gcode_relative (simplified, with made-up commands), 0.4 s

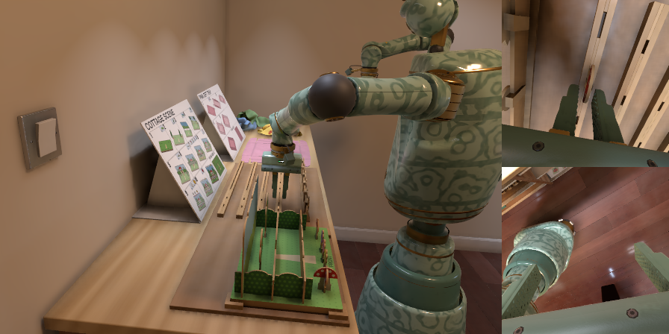R 283 -384 231, -1 0 -100, 0 -100 0, 110. L 431 267 47, 0 0 -100, 96 29 0, 17. Base. Camera 143 1210 461, 35 -88 -32, -92 -39 3

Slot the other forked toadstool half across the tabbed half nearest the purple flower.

T2 G91 G1 X-0.5 Y-0.4 Z0.3 A0.0 B0.0 C0.0 S0.1
